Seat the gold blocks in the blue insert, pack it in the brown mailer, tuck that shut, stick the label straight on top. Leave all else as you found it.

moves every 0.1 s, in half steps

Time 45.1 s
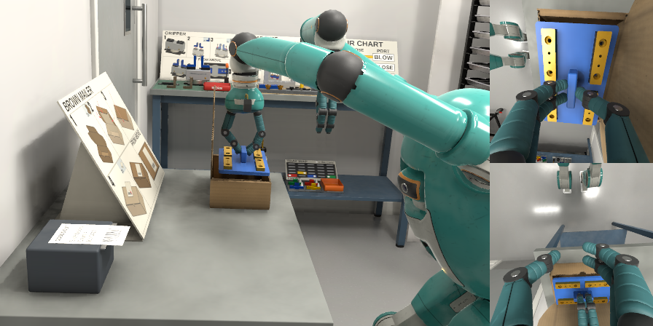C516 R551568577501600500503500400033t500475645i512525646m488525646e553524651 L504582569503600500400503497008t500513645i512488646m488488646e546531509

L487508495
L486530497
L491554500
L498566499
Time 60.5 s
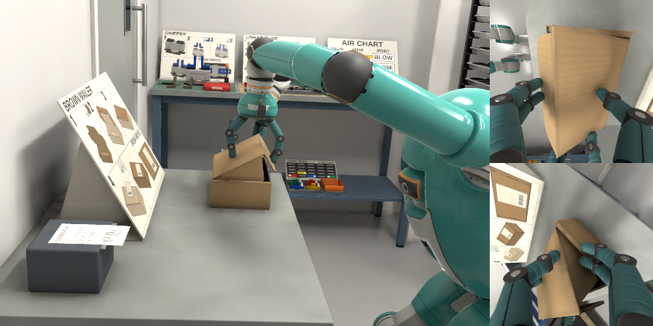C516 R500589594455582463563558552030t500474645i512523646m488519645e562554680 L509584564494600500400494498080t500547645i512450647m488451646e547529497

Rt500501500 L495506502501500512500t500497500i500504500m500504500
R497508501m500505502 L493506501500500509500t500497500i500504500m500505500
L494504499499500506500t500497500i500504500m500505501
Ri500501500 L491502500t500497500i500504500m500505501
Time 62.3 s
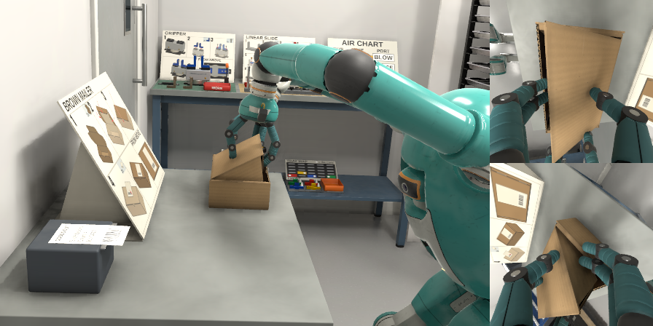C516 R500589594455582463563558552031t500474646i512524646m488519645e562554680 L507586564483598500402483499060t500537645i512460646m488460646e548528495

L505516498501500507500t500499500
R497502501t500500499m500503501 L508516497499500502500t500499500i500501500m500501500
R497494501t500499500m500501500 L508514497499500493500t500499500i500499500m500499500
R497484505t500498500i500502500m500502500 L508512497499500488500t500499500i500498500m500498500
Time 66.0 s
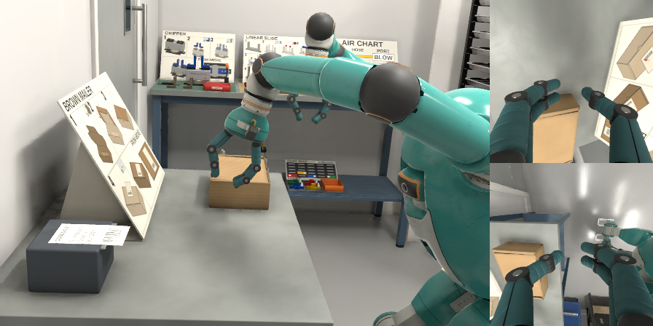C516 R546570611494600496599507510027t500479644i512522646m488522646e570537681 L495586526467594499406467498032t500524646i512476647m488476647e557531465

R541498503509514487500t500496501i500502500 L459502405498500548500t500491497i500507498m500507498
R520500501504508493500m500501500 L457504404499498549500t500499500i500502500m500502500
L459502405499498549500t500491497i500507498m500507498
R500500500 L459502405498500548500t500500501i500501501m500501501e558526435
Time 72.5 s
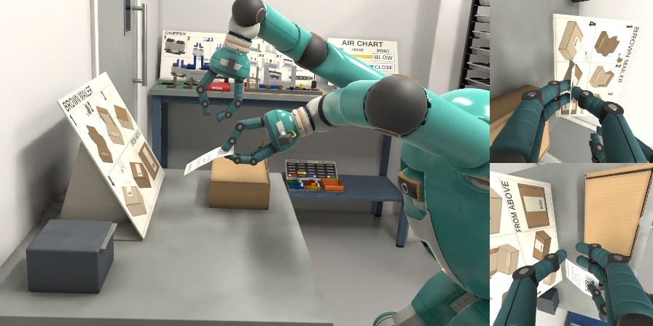C516 R486560561471596500596529502013t500484646i512515647m488515647e544528616 L497574534409541499459409499000t500507645i512494646m488495646e559535460

R517530549498500508500 L546500598501502498500e453486591
R517546533498500508500 L545506595e457492597
R505560507499500506500 L545510593501500498500e462494604
R498558490 L543516592e467500607
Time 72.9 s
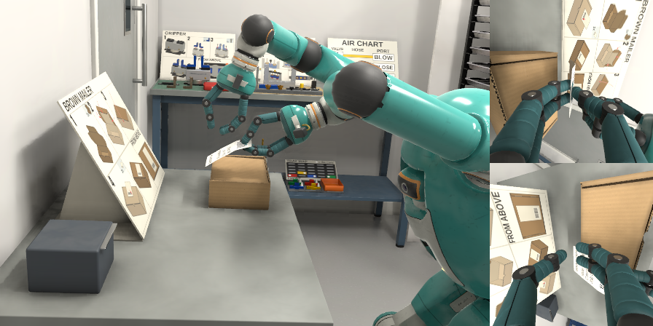C516 R488570566466594499594534502013t500484646i512515647m488515647e542532630 L507575555409542499458409499000t500507645i512494646m488495646e549532481

R496544487 L542522589e475504606
R496526491500500500500 L534528569e483510586
L521534542e490510558
L509532518e498500530
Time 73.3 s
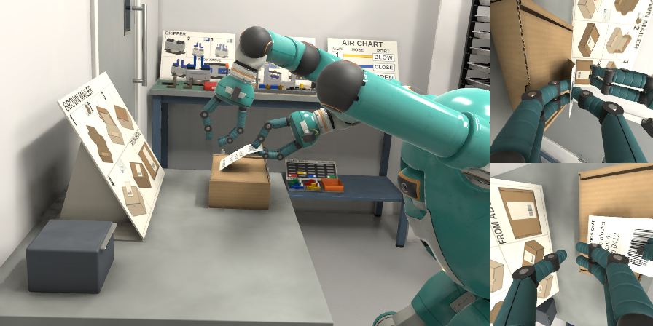C516 R487575565466594499594534502013t500484646i512515647m488515647e541535629 L513582568409542499458409499000t500507645i512494646m488495646e545534500

L502522505e502494514
L500512500e503492504
hold
R500500500
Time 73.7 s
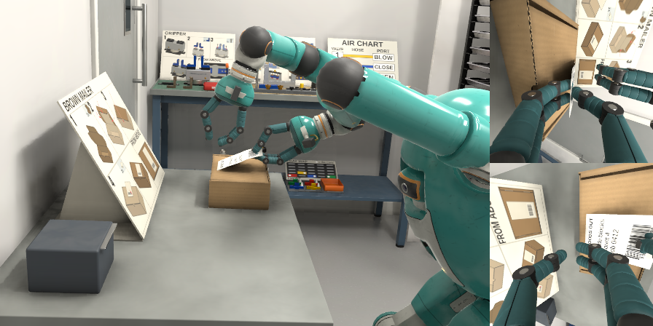C516 R487575565466594499594534502013t500484646i512515647m488515647e541535629 L513584569409542499458409499000t500507645i512494646m488495646e545533502

hold
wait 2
R501514498500500496500 L497500501
R503532495501500489500e496510491 L494502499500498500500
R505552494501502480500e491518482 L489502499500496500500
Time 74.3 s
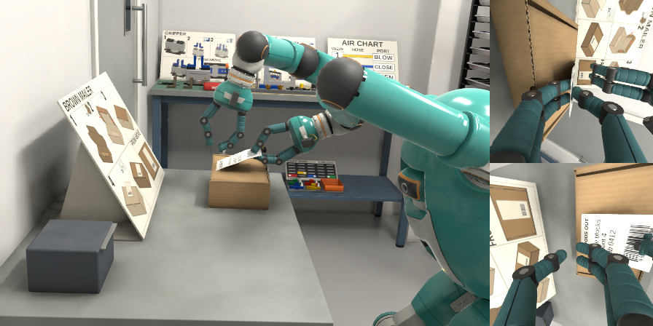C516 R487578564470595500595530502013t500484646i512515647m488515647e541536628 L512584568409542499458409499000t500507645i512494646m488495646e545533502

R505560494500502478500 L489500499500496500500
R504550497499500484500 L494502499
R501532498 L498504499
R501518498
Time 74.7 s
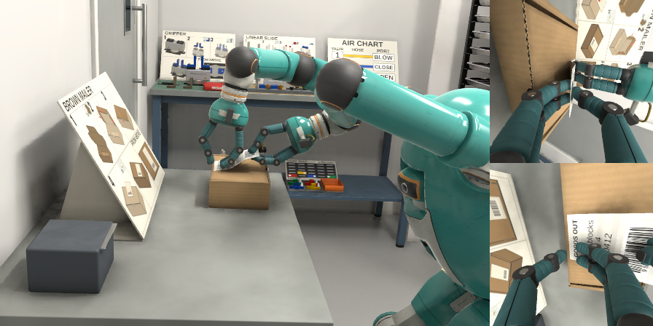C516 R488588563481598500598519501013t500484646i512514647m488515647e539541626 L511585568409542497458409498000t500507645i512494646m488495646e545533502

R501516498 L502502501t500493497i500506497m500506498
R500510500 Lt500498499i500502499m500502499
Lt500501500i500499500m500499500
L500500500t500502500i500497500m500498500
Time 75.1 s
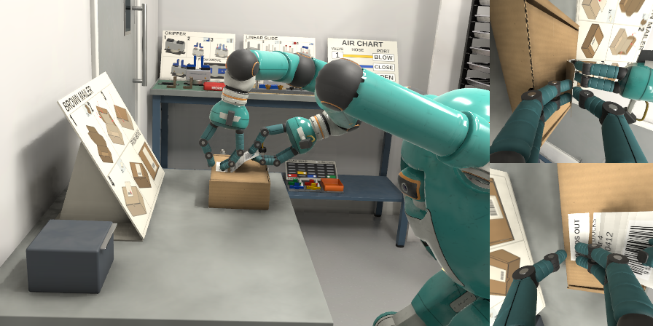C516 R489590563481598499598519501012t500484646i512513646m488514646e539542626 L511585568409542497458409498000t500508645i512494646m488493647e545534502

Ri500502501 Lt500503500i500496500m500497500
Lt500504500i500495500m500496500
Rm500502501 Lt500506500i500491500m500492499
Lt500505500i500490500m500492499
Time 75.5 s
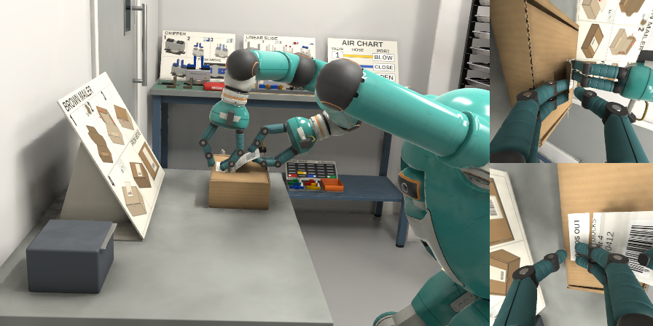C516 R489590563481598499598519501012t500484646i512513646m488514646e539542626 L511585568409542497458409498007t500512645i512490646m488489647e545534502

Ri500503502 Lt500504500i500491500m500492499
Rm500502502 Li500493501m500498500
hold
Ri500504502m500503502 Lm500503500
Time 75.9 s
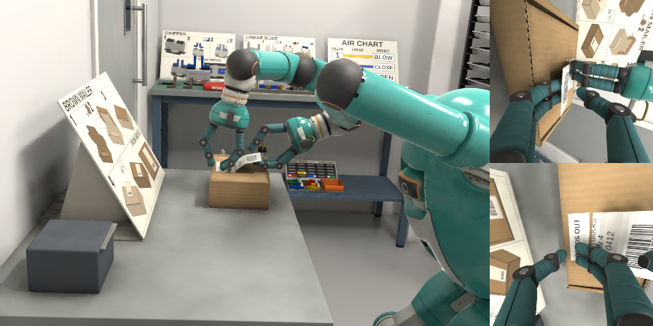C516 R489590563481598499598519501012t500484646i512513647m488513647e539542626 L511585568409542497458409498018t500516645i512481646m488482646e545534502

Ri500504501 Li500499501m500503500
Li500503500m500502500
Li500504500m500502501
Ri500504501
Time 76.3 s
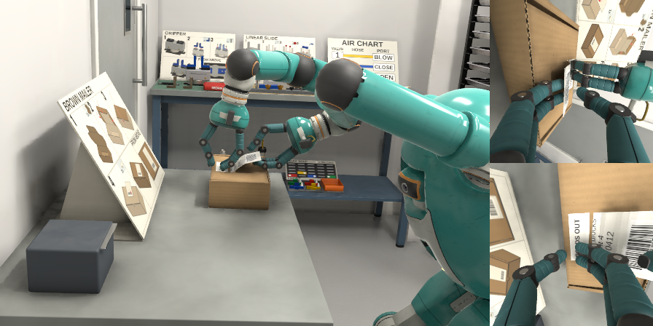C516 R489590563481598499598519501012t500484646i512514646m488514647e539542626 L511585568409542497458409498016t500516645i512483647m488485647e545534502

Rm500504501 Li500502500
Ri500504501
hold
L500500500m500499500
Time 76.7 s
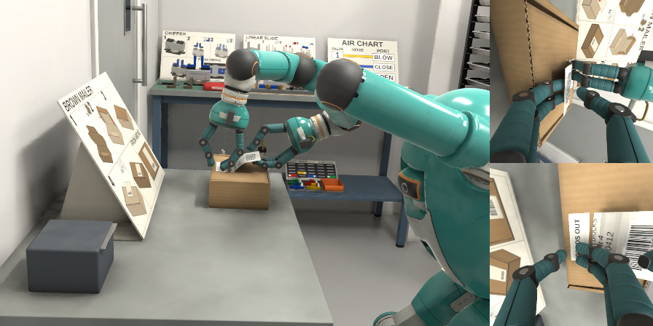C516 R488590563481598499598519501013t500484646i512514646m488514646e539542626 L511585568409542497458409498015t500516645i512484647m488486647e545534502

Ri500504502 L507500499
L518500500m500499499
L529498501e507480513
Rm500504502 L535496493e514464512
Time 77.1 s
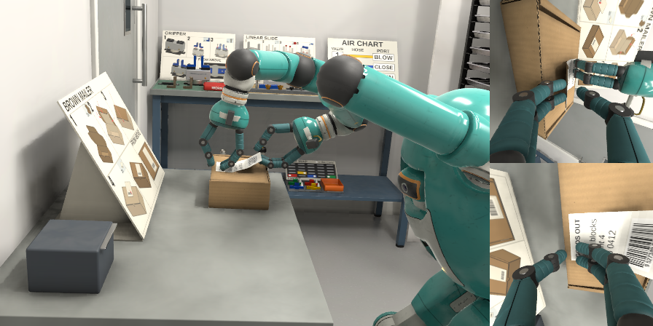C516 R488590563481598499598519501013t500484646i512514646m488514646e539542626 L516584568409542497458409498015t500516645i512484647m488485646e546532504

R499506502500500504500 L526492457e515466474
R502506501501500512500 L511488422499502497500e516478425
R502506501502500519500 L489492425499510493500
R504506502501500525500 L470498444498518486500e518512381
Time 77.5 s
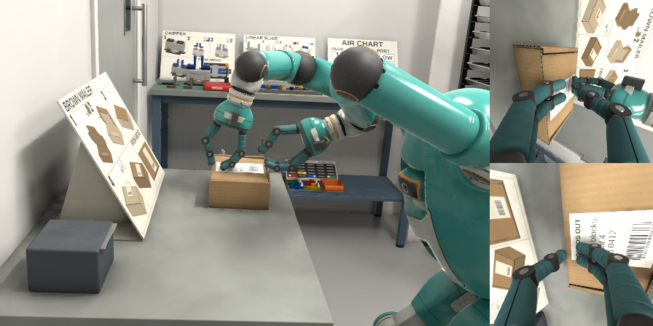C516 R489589563473596500596527501013t500484646i512515647m488515647e539541629 L517583556410544500456410500015t500516645i512484647m488485646e549527490

R504504500499500529500 L457504462498526483500e525518380
R504504500501500530500 L452506471498530483500
R504506500500500527500m500503501 L456510477498528486500
R504506500500500522500 L466514483499522488500
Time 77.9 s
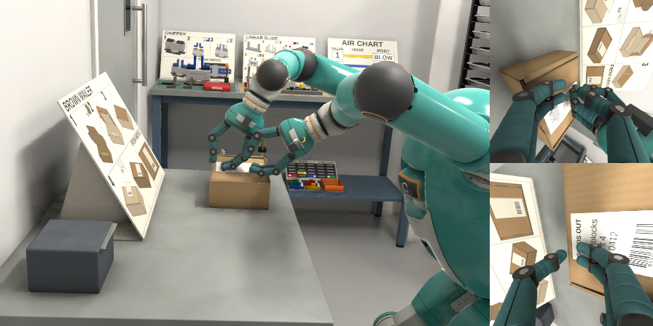C516 R490589563453588500588547501014t500484646i512515647m488515647e540539634 L508584549418555517446416511015t500516645i512484647m488485646e556531468

R513506500i500502501 L482522491
R527506500 L495524497
R545506501500500500500e506488510 L499516502
R558504501m500504501
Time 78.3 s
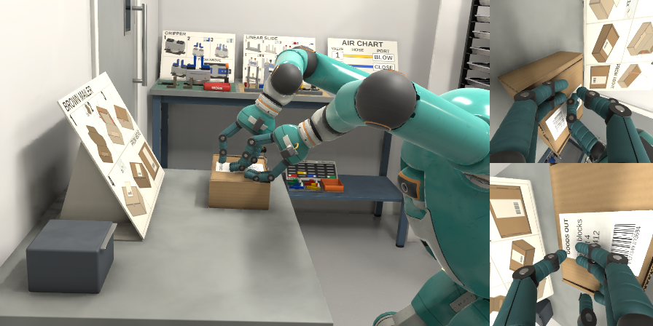C516 R497589563448586499586552501013t500484646i512514647m488514647e541538636 L506588549420557520445418514013t500516645i512487646m488486646e556534465

R565504500500500500500i500504501 Lm500499501
R563506503 Li500497501
R553504516i500503500m500503500 Li500496501m500498501
R537504528 L498504499500500500500i500495501
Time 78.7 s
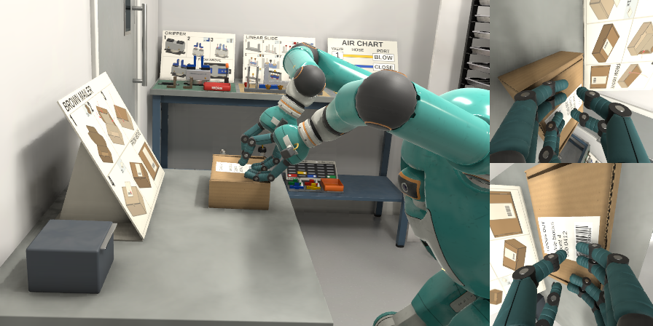C516 R508590565448585499585552501013t500484646i512515647m488515647e543536639 L506588549420557520445418514013t500516645i512487646m488486646e556534465

R516502540
R494502546 Li500494501m500498501
R466502532m500501501
R443502514
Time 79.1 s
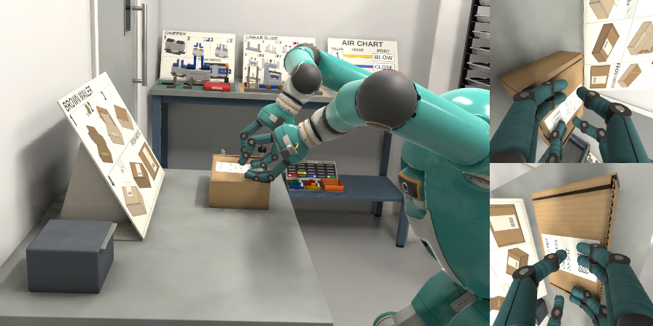C516 R506590573448586499586552501014t500484646i512516647m488516647e545537647 L506588549420557521445418514014t500516645i512486646m488485647e556534464

R434502502i500501501e496504491 Li500494501m500498500
R433502499 L501506498
R434502502m500501501 Li500494502
R441502510 Li500493502
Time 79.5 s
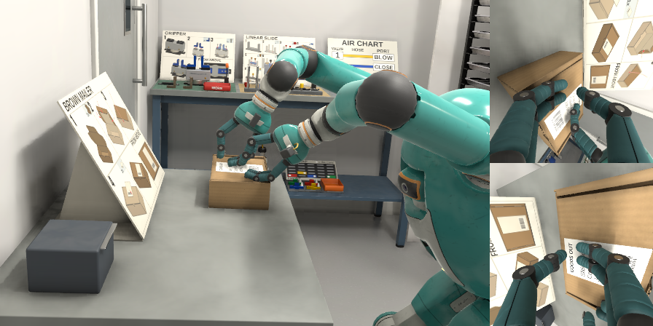C516 R492589573449586499586551501014t500484646i512515647m488515647e544538645 L506588549420557521445418514014t500516645i512486646m488485646e556534464

R464504531
R486502549i500501500m500501500
R499494554m500501500 Li500493502m500497501
R504486545
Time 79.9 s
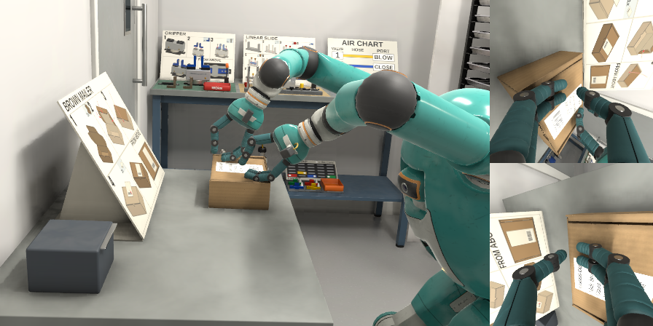C516 R489588583449586499586551501014t500484646i512516647m488515647e546540652 L506588549420557521445418514015t500516645i512485647m488485647e556534464

R503480529i500499500 Li500492502
R503482515m500499500
R502490505
Lm500498500
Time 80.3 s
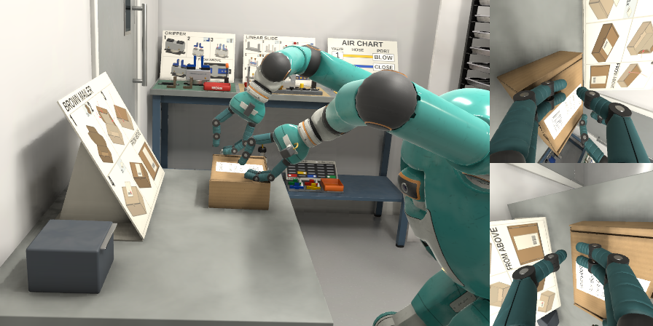C516 R490585586448586499586552501013t500484646i512515647m488514647e548538655 L506588549420557521445418514015t500516645i512485647m488484647e556534464

hold
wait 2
R503484490499500497500t500496500i500504500m500504500 L499488497t500504500i500488500m500493500
R508468480501500494500t500488500i500512500m500512500 L501468494t500513500i500478500m500483500e515476492
R516446465501500489500t500485500i500515500m500516500 L511442479t500515500i500476498m500484500e535462475
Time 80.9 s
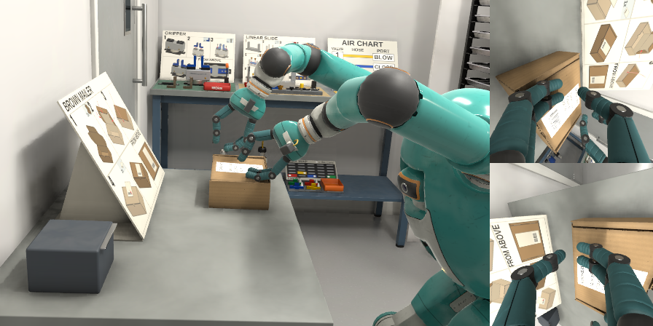C516 R491582584450587499587550501020t500481646i512518647m488518647e548537653 L506585548421557520445418514027t500520645i512475647m488479647e558531464

R519432454501500485500 L521428464i500491499m500490500
R520428452501500485500e495460444 L525428456i500501500m500497500
R517436457500500487500e500460448 L522436457i500506500
R513456471500502491500e499478463 L517456471i500505500
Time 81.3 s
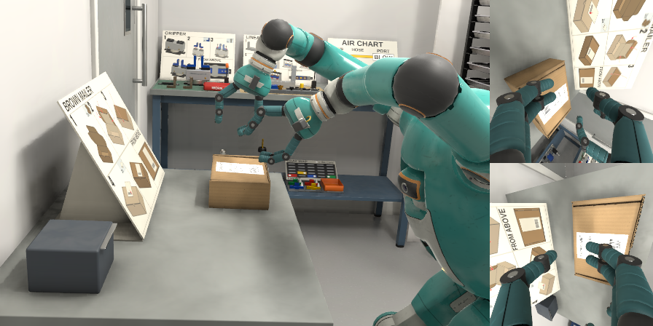C516 R496567574460592499592540501044t500469646i512530647m488530647e547529642 L511570540420557521445418513047t500532645i512467647m488469647e569525454

R508474484501500494500e498488477 L508474484
R502490492 L504488493
R499496497
hold
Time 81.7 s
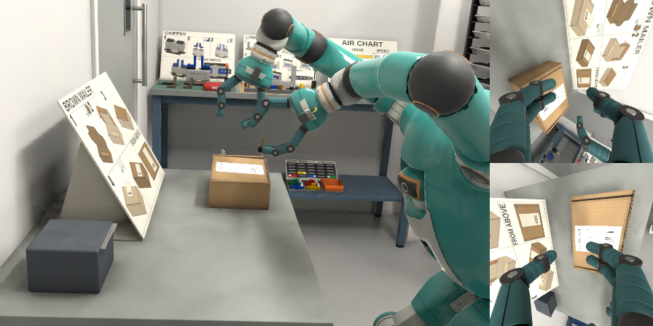C516 R497564572463593500593537502044t500469646i512530647m488531647e546527639 L512566537421557521445418514046t500532645i512469646m488469647e572524452

L498500499
hold
L500500500
hold
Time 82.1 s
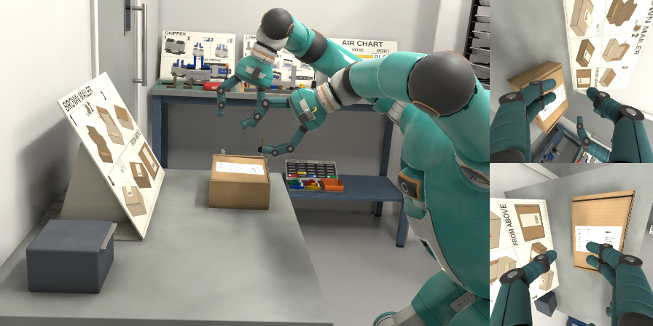C516 R497564572462593500593538502044t500469646i512530647m488531647e547527639 L512566537420557521445418514046t500532645i512469646m488469647e572524452

hold
hold
hold
hold
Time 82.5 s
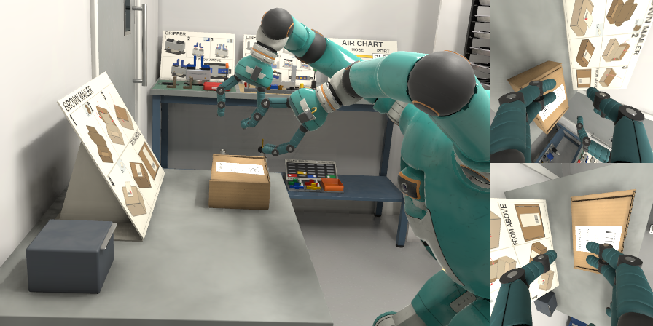C516 R497564572462593500593538502044t500469646i512530647m488531647e547527639 L512566537420557521445418514046t500532645i512469646m488469647e572524452

done
